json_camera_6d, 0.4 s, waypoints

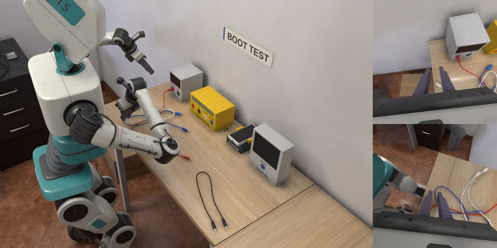R -279 -34 1705, -32 47 83, 73 -44 53, 18. L -187 -275 1885, 43 47 77, 56 52 -64, 30. Base. Camera 1109, 0 -77 -63
{"right": {"position": [-0.279, -0.034, 1.705], "rotation": [-0.607, -0.769, 0.200, 0.728, -0.439, 0.526], "gripper": 0.018}, "left": {"position": [-0.187, -0.275, 1.885], "rotation": [0.706, -0.707, 0.039, 0.560, 0.525, -0.641], "gripper": 0.030}, "base": [0.000, 0.000, 0.000]}

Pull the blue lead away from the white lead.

{"right": {"position": [-0.292, -0.014, 1.742], "rotation": [-0.627, -0.757, 0.185, 0.706, -0.452, 0.545], "gripper": 0.018}, "left": {"position": [-0.188, -0.275, 1.885], "rotation": [0.706, -0.707, 0.038, 0.561, 0.525, -0.640], "gripper": 0.030}, "base": [0.000, 0.000, 0.000]}
